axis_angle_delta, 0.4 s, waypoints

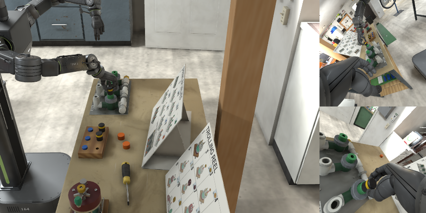R 548 -152 117, -1 0 -100, 87 49 -1, 19, tips 11 26 103, 22 58 106, 5 58 106, -8 33 49, -18 33 45. L 443 283 202, 1 0 -100, -26 97 0, 31, tips 13 -17 105, 20 -61 105, 6 -61 105, -9 -34 55, -18 -32 50. Base. Camera 743 -1589 995, 3 82 -56, 100 -3 1

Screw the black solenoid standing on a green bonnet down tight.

right position: -0.4 -0.2 0.0; rotation: -0.01 0.00 -1.00 31.8; gripper: 0.1; thumb: 0.6 2.4 -1.0; index: -0.4 -2.0 -0.7; middle: -0.1 -1.8 -0.8; ring: 0.0 0.0 0.0; little: 0.0 0.0 0.0
left position: 0.0 -0.2 0.1; rotation: -0.04 0.60 -0.80 0.3; thumb: 0.0 0.0 0.0; index: 0.0 0.1 0.0; middle: 0.0 0.0 0.0; ring: 0.0 0.0 -0.1; little: 0.0 0.0 0.0
base: 0.0 0.0 -0.1
